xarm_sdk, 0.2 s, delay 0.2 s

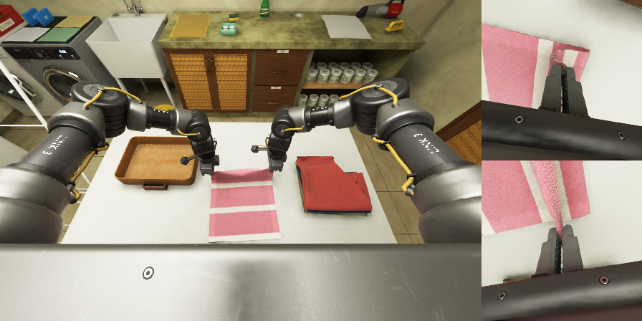R 509 -138 96, 0 0 -100, 100 4 0, 5. L 493 130 96, 0 -1 -100, 100 4 0, 4. Base. Head 0 58. Camera 122 0 790, 53 0 -85, 0 -100 0
right.set_servo_cartesian([508.9, -137.9, 96.4, -179.9, 0.1, 92.2])
right.set_gripper_position(36)
left.set_servo_cartesian([493.4, 130.1, 96.4, -179.9, 0.3, 92.4])
left.set_gripper_position(32)
base.move(0.0, 0.0, 0.0)
head.move(0.0, 58.0)

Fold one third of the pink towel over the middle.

right.set_servo_cartesian([493.2, -138.8, 86.2, -182.9, 0.2, 92.2])
right.set_gripper_position(0)
left.set_servo_cartesian([477.8, 128.2, 86.1, -182.5, 0.4, 92.4])
left.set_gripper_position(16)
base.move(0.2, 0.0, 0.0)
